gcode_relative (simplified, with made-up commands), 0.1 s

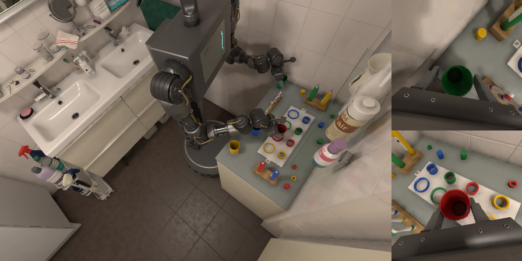R 500 -10 85, 55 33 -77, 51 -86 0, 56. L 407 356 56, 38 11 -92, 28 -96 0, 80. Base. Camera 470 -590 1093, -34 34 -88, 87 47 -16

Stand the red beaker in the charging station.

T1 G91 G1 X0.0 Y0.0 Z0.0 A0.0 B0.0 C0.0 S53.0
